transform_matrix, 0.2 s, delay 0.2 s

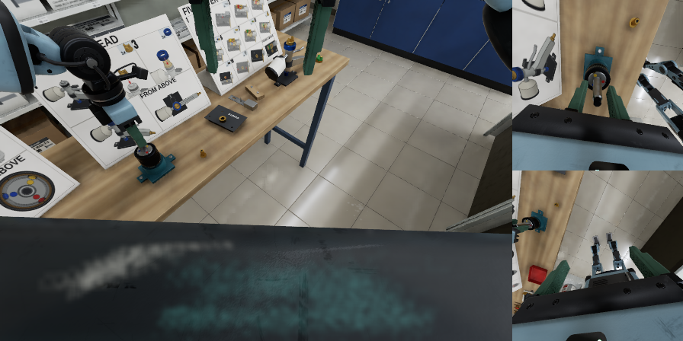R 366 7 393, 0 0 -100, 0 -100 0, 110. L 463 319 138, -1 0 -100, -70 -71 1, 35. Base. Camera 105 3 535, 56 2 -83, 4 -100 0
right matrix: 1.000 0.001 -0.002 0.366 0.001 -1.000 0.000 0.007 -0.002 0.000 -1.000 0.393; gripper: 0.110
left matrix: 0.711 -0.703 -0.006 0.463 -0.703 -0.711 -0.002 0.319 -0.003 0.005 -1.000 0.138; gripper: 0.035
base: 0.000 0.000 0.000

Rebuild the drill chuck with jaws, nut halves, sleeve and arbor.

right matrix: 1.000 0.001 -0.001 0.366 0.001 -1.000 0.000 0.007 -0.001 0.000 -1.000 0.393
left matrix: 0.711 -0.703 -0.005 0.458 -0.703 -0.711 -0.002 0.317 -0.003 0.005 -1.000 0.188
